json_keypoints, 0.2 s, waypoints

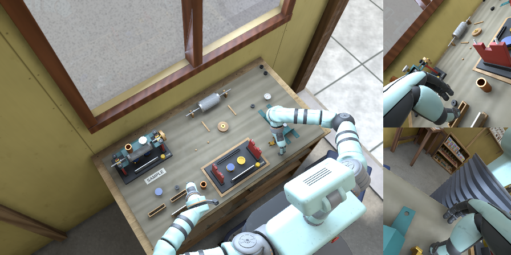R 368 -252 28, 0 0 -100, -94 33 0, 49, tips 12 8 105, 20 70 105, 5 70 106. L 385 246 152, 1 -1 -100, -97 23 -1, 24, tips 12 -21 104, 20 -58 105, 6 -58 106. Base. Camera 45 435 1609, 37 -22 -90, -55 -83 -3
{"right": {"points": [368.1, -252.2, 148.4, 400.8, -263.3, 28.4, 335.5, -240.3, 28.5], "thumb": [12.5, 8.5, 104.6], "index": [19.9, 70.5, 105.5], "middle": [5.0, 70.2, 105.5]}, "left": {"points": [384.3, 246.8, 272.2, 363.9, 250.6, 152.0, 406.7, 240.5, 152.4], "thumb": [12.2, -21.3, 104.5], "index": [20.0, -57.8, 105.4], "middle": [5.5, -57.9, 105.5]}, "base": [0.0, 0.0, 0.000]}

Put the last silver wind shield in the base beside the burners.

{"right": {"points": [366.8, -255.1, 158.1, 399.5, -266.1, 38.1, 334.1, -243.0, 38.2], "thumb": [12.4, 8.4, 105.2], "index": [20.2, 70.4, 105.9], "middle": [4.9, 70.3, 105.5]}, "left": {"points": [382.9, 276.2, 252.8, 360.8, 278.3, 132.8, 405.1, 273.8, 132.8], "thumb": [12.3, -21.1, 104.5], "index": [20.0, -57.9, 105.4]}, "base": [-0.1, -0.2, 0.000]}
